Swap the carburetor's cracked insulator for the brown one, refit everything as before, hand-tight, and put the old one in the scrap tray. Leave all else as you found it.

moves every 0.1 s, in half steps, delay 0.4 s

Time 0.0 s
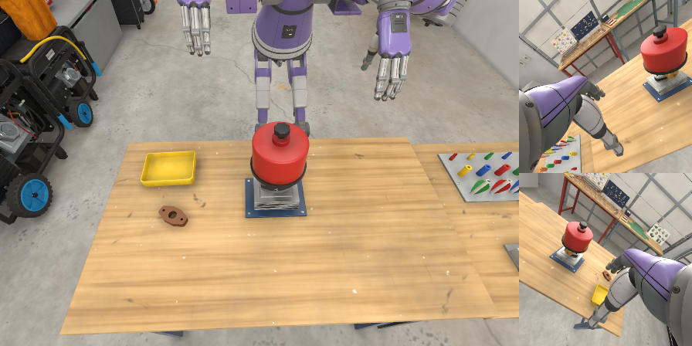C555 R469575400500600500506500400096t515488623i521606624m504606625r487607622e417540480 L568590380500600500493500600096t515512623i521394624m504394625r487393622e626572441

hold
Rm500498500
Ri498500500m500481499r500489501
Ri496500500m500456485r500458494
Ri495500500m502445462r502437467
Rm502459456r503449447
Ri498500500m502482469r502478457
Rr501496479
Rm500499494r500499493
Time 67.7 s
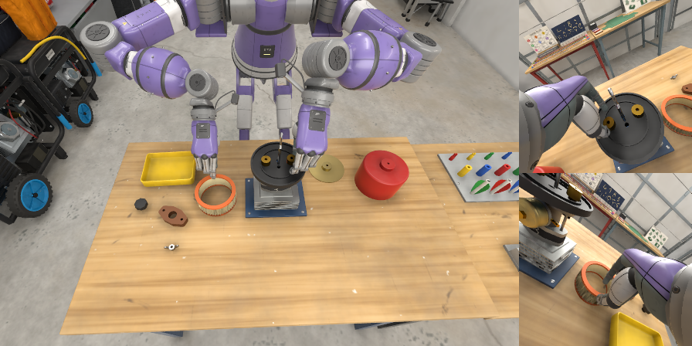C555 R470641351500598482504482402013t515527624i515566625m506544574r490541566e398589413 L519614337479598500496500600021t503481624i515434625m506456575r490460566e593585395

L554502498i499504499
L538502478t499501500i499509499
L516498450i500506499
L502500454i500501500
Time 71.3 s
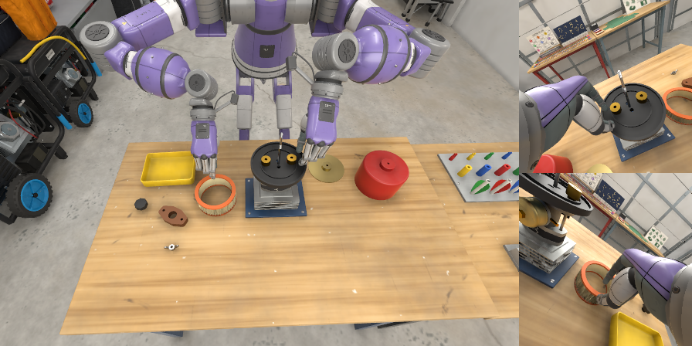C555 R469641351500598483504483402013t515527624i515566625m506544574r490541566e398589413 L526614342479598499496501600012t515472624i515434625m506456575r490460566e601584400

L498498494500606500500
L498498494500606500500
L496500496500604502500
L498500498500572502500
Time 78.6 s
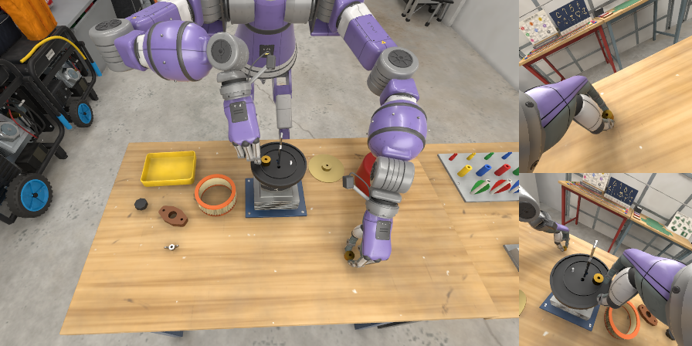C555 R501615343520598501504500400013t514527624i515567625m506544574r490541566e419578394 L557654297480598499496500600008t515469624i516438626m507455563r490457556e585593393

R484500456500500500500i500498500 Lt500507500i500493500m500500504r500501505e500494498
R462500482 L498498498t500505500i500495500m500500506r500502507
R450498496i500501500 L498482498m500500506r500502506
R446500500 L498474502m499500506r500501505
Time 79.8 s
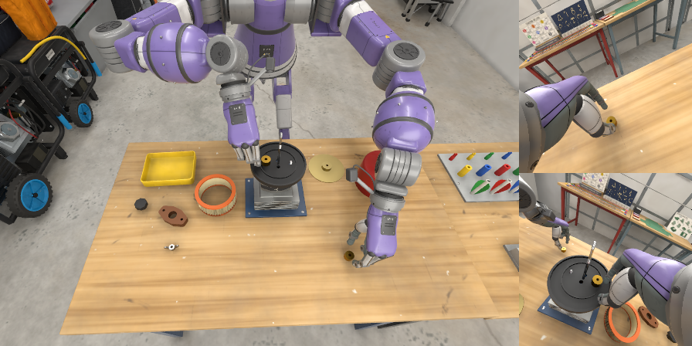C555 R501615343521598500504499400011t513529624i515566625m506544574r490541566e419578394 L557647297479598499496500600020t515478624i515428626m506457573r490460566e587589393

R482498456i500498500
R462502482i499501500
R452500496
R448500500t494502500
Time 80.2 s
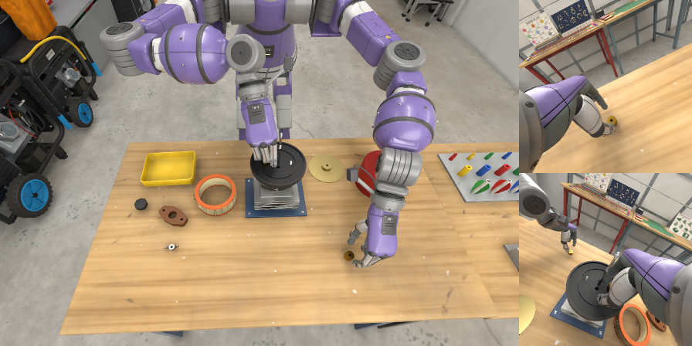C555 R510615342521598500504499400013t514527624i515567625m506544574r490541566e426578390 L557647297479598499496500600020t515478624i515428626m506457574r490460566e587589393

R458500522t490506499
R480502548t492511498
R516500544t498504499e496494502
R538500518t501500500
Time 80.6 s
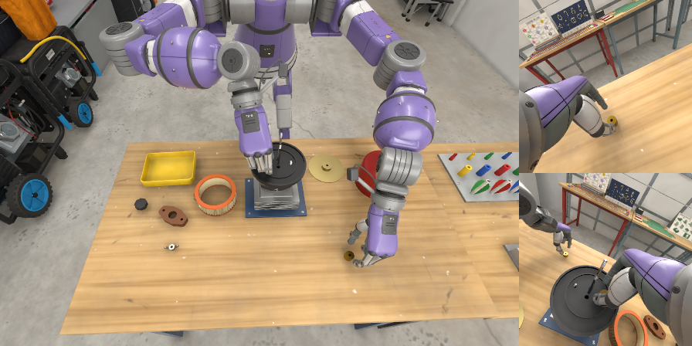C555 R505615336521598501505500400018t523522625i515566625m506544574r490541566e424578391 L557647297479598499496500600020t515478624i515428626m506457574r490460566e587589393

R550500504
R554500502t502499500
R540500478i501491499
R514498452i501492499
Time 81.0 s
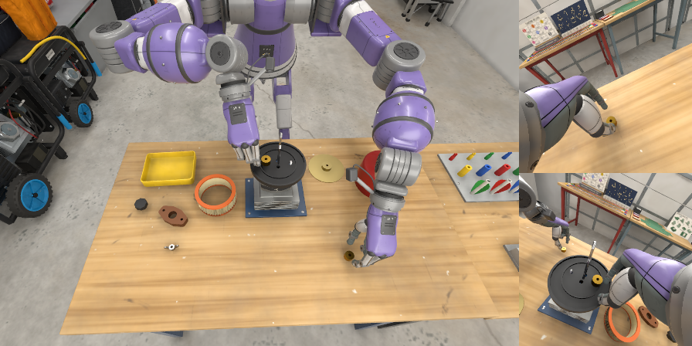C555 R501615343521598500504499400011t513529624i515566625m506544574r490541566e419578394 L557647297479598499496500600020t515478624i515428626m506457574r490460566e587589393

R484500456i500498500
R462500480e474496512
R450500496i500501500
R446500500t494502500
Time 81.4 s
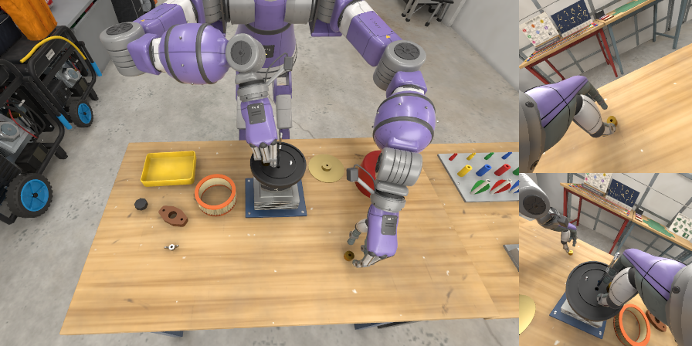C555 R510615341521598500504499400013t515528624i515568626m506544574r490541566e426578390 L557647297479598499496500600020t515478624i515428626m506457574r490460566e587589393

R458500522t490506499
R480500546t491510499
R516500544t498503499
R538500520t501500500
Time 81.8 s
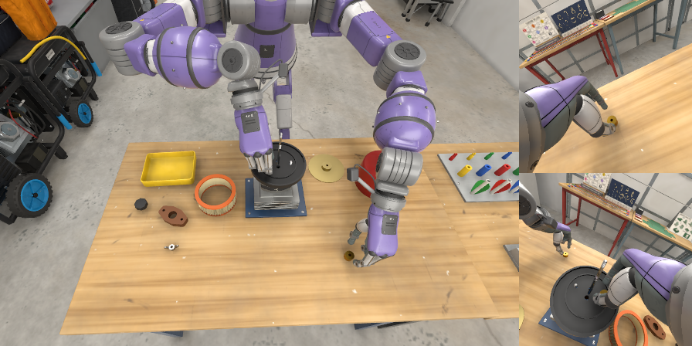C555 R505615336521598500505500400017t523523625i515566625m506544574r490541566e424578391 L558647297479598499496500600020t515478624i515428626m506457574r490460566e587589393

R550500506t502499500e540490478
R556502502
R540502478i502491499
R514500450i501492499
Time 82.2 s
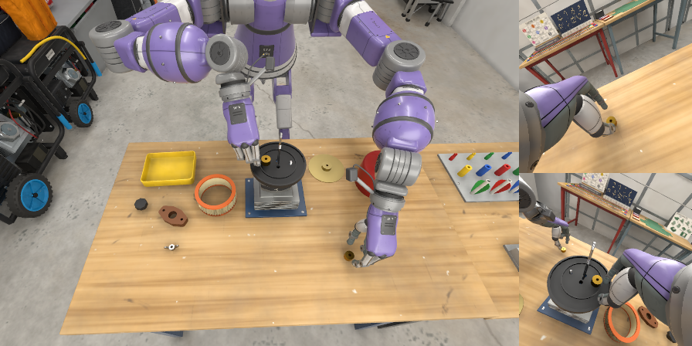C555 R501615343521598500504499400011t513529624i515566625m506544574r490541566e419578394 L557647297479598499496500600020t515478624i515428626m506457574r490460566e587589393

R482498456i500498500
R462500482i499500500
R452500496
R448500500
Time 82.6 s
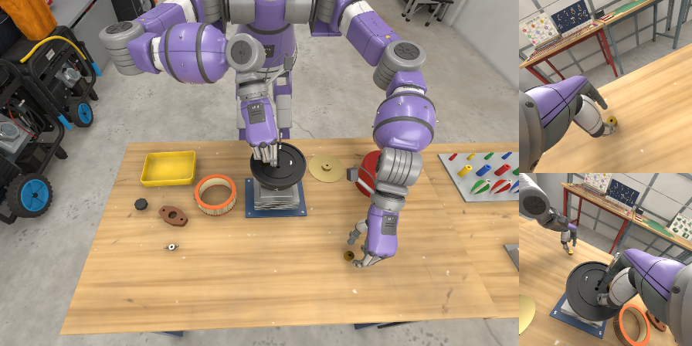C555 R510615341521598500504499400013t514528624i515567626m506544574r490541566e426577390 L557647297479598499496500600020t515478624i515428626m506457574r490460566e587589393

R458500522t491506499
R480500548t492510498e468494518
R514500544t498504499
R538500518t501500500
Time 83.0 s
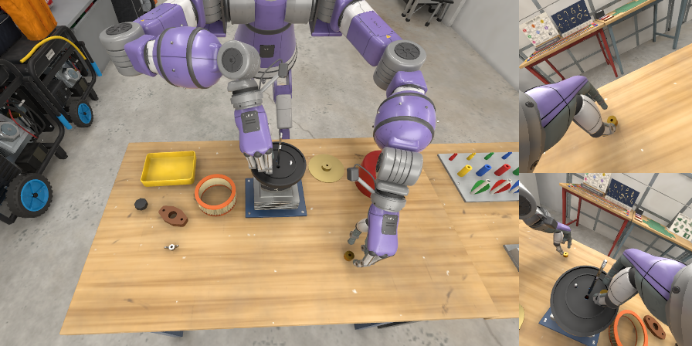C555 R506615336521598501505500400016t521524625i515566625m506544574r490541566e424578391 L557647297479598499496500600020t515478624i515428626m506457574r490460566e587589393

R550500504
R556500502
R540500478i502491498
R514500452i501492498
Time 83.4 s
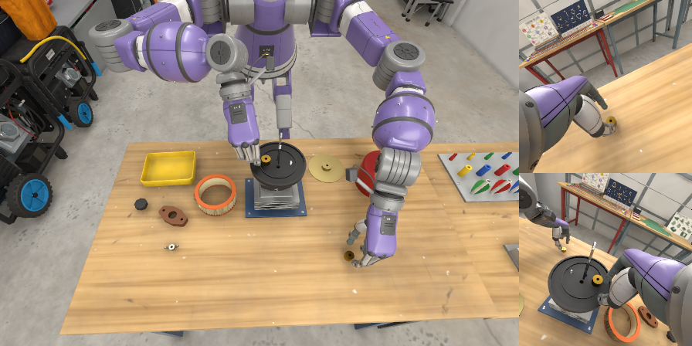C555 R501615343521598500504499400012t513528624i515566625m506544574r490541566e419578394 L557647297479598499496500600020t515478624i515428626m506457574r490460566e587589393

R482500458i500498500e500496500
R462500480i499501501
R452498496i500501501
R448500500
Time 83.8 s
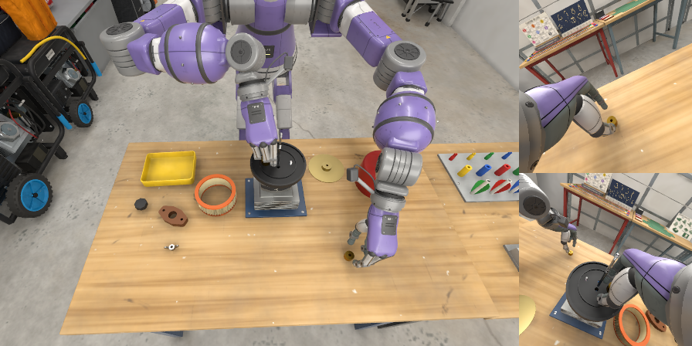C555 R510615341521598500504499400013t515528624i515567625m506544574r490541566e426578390 L557647297479598499496500600020t515478624i515428626m506457574r490460566e587589393

R458500522t491507499
R484500546t493510498
R518500542t499503500
R538500520t501500500e526490486
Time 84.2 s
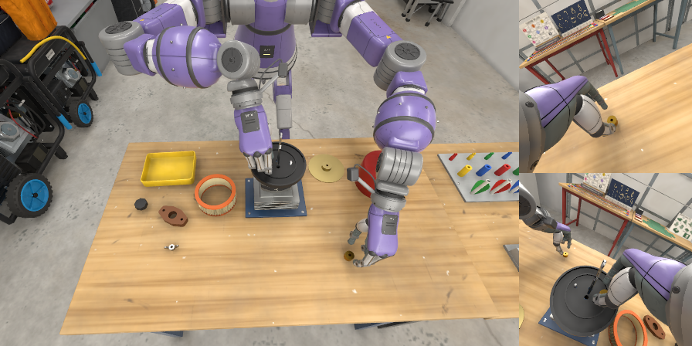C555 R505615336521598501505500400019t522521625i515566626m506544574r490541566e424578391 L558647297479598499496500600020t515478624i515428626m506457574r490460566e587589393

R548500506
R556502502t501499500i501496499
R540502478i502491498
R514500452i501493498
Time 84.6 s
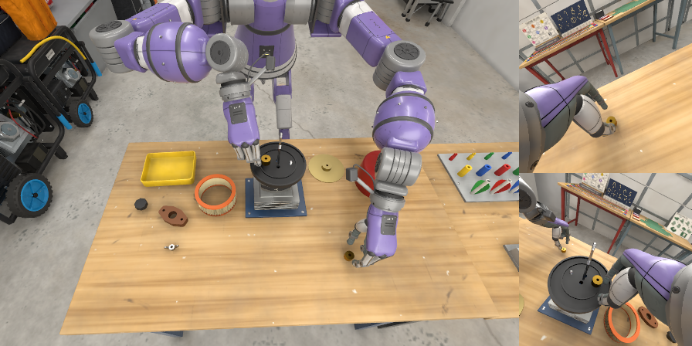C555 R501615343521598500504499400012t513529624i515566626m506544574r490541566e419578394 L557647297479598499496500600020t515478624i515428626m506457574r490460566e587589393

R482500456i500499500
R462500482
R452498496
R448500500
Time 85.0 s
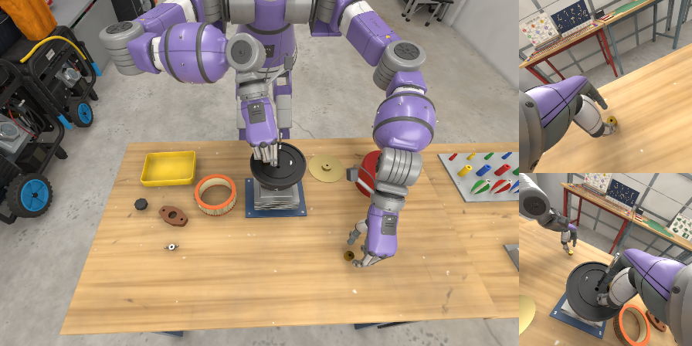C555 R510615341521598500504499400013t515528624i515567625m506544574r490541566e426577390 L557647297479598499496500600020t515478624i515428626m506457574r490460566e587589393

R458500522t491507499e460496522
R478500548t493510498e466492520
R496500544t498504499
R500500520t501500500
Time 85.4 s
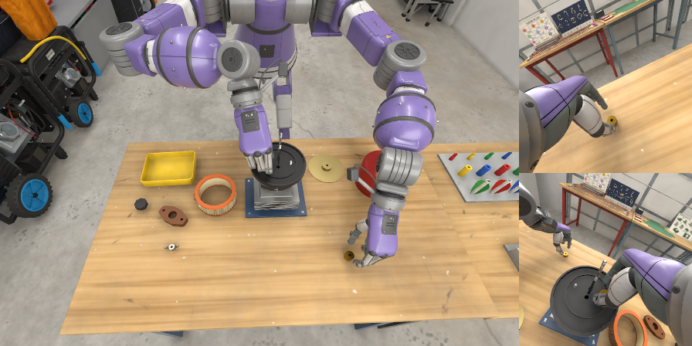C555 R505615336521598500505499400019t522522625i516566625m506544574r490541566e424578391 L558647297479598499496500600020t515478624i515428626m506457574r490460566e587589393

hold
hold
R522498498t501499500
R542498498
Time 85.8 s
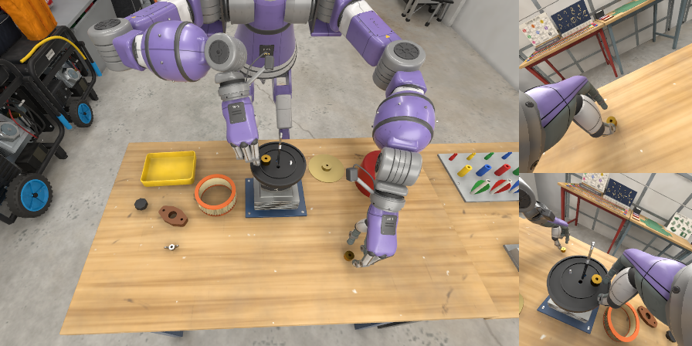C555 R499614343521598500504499400011t513529624i516566625m506544574r490541566e417577395 L557647297479598499496500600020t515478624i515428626m506457574r490460566e587589393

R552498500
R556500502
R540500478i501491499
R512500450
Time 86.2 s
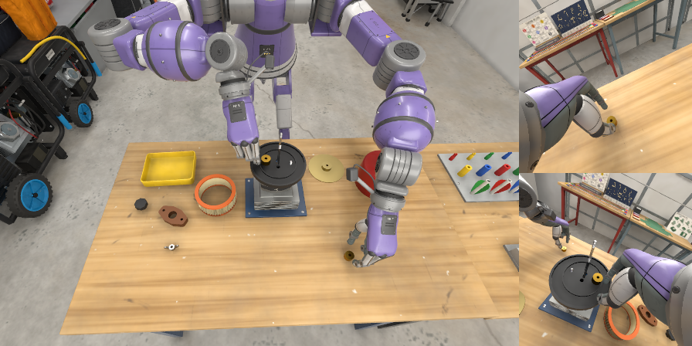C555 R500615343521598500504499400013t515528624i516566625m506544574r490541566e418578394 L557647297480598499496500600020t515478624i515428626m506457574r490460566e587589393

R482500456i500499500
R462500484e474496512
R452500498
R448500500t495502500
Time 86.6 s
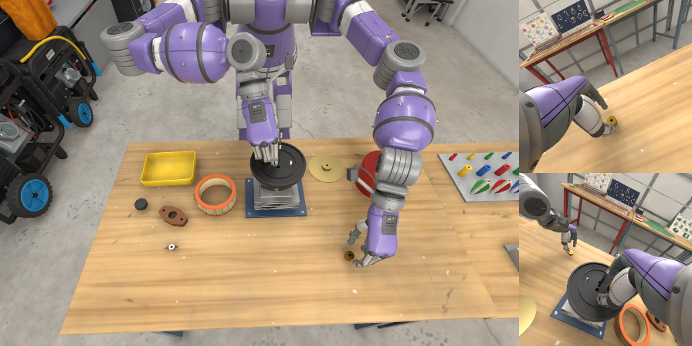C555 R510614341521598500504499400013t515527624i515567626m506544574r490541566e427578390 L557647297479598499496500600020t515478624i515428626m506457574r490460566e587589393

R458500522t490506499
R480500546t491510499
R514500544t497504499
R538500520t501500500
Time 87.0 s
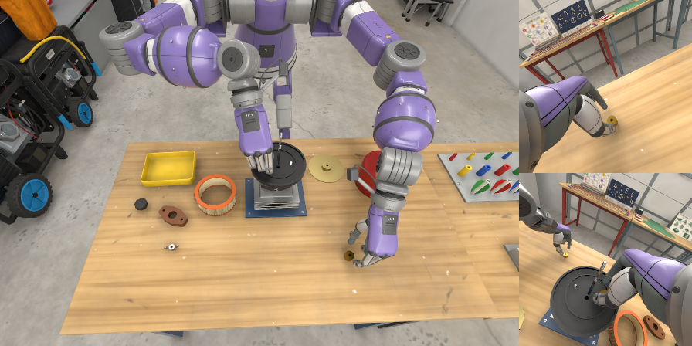C555 R505614336521598500505500400017t523522625i515566626m506544574r490541566e424578391 L558647297479598499496500600020t515478624i515428626m506457574r490460566e587589393

R550500506502500500500t502499500e540492478
R556500502i501496499e542488478
R540502478i501491498
R512500450
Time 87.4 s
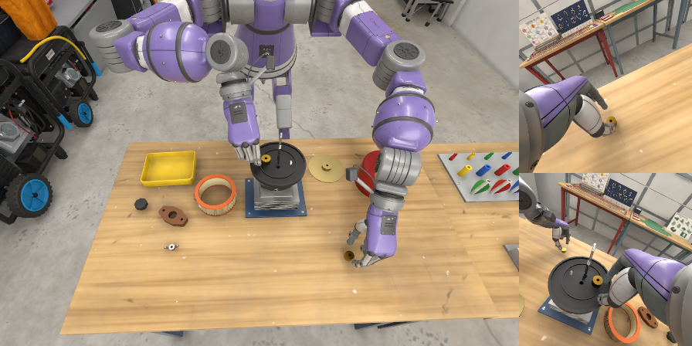C555 R501614343521598500504499400012t513528624i515566626m506544574r490541566e419578394 L557647297479598499496500600020t515478624i515428626m506457574r490460566e587589393

R482500456i500499500
R462500482
R452500496
R448500498
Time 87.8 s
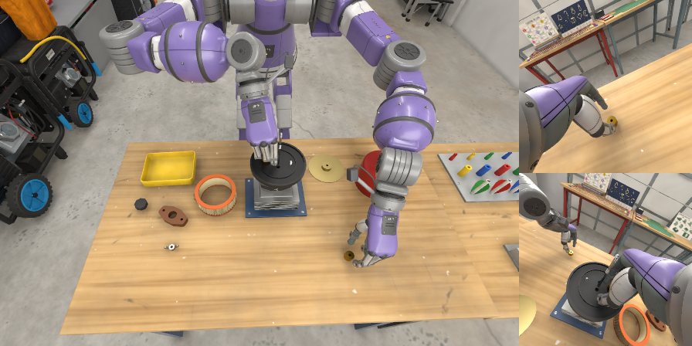C555 R510614341521598500504500400013t515528624i515567625m506544574r490541566e427577390 L557647297479598499496500600020t515478624i515428626m506457574r490460566e587589393

R458500506t491505499
R480500520t491510498
R514500522t498504499
R532500514500506500500t501501500
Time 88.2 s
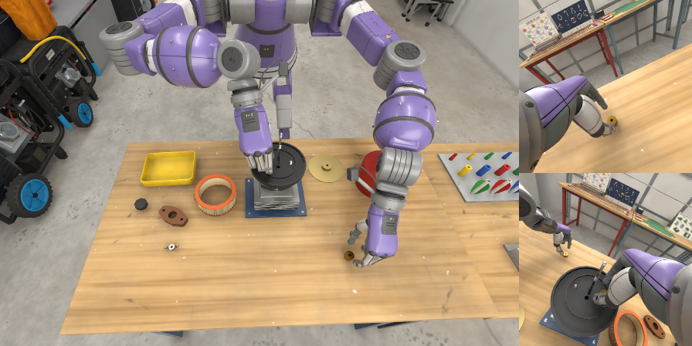C555 R505614336521598501504500400017t523523625i515566625m506544574r490541566e424578391 L558647297479598499496500600020t515478624i515428626m506457574r490460566e587589393

R530500504500536500500e546486476
R514502502502568500500e564484470
R506500504500586500500e578484468
R504500504500592502500t501500500
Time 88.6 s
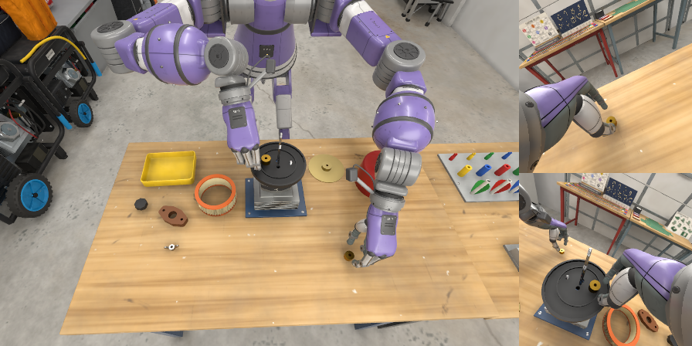C555 R501614339521598500504500400012t513528624i515566625m506544574r490541566e420578393 L557647297479598499496500600020t515478624i515428626m506457574r490460566e587589393

R504498502500592502500e588462476
R504500502500586500500e586440484
R500498502500558502500
R498500502500524502500
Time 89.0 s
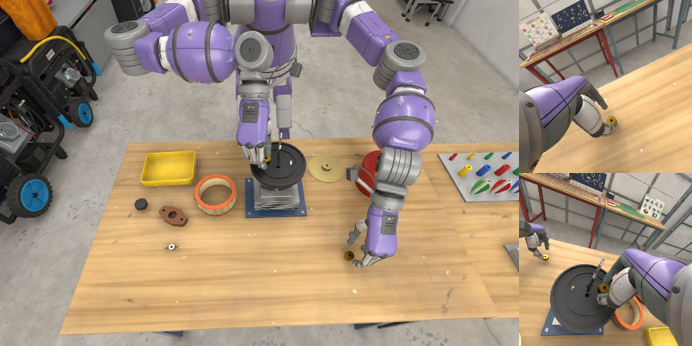C555 R505615340520598493465501407012t514528624i515566625m506544574r490541566e431576388 L557647297480598499496500600020t515478624i515428626m506457574r490460566e587589393

R498500500500504500500
hold
Rt500502500i500498500
Rt500505500i500495500
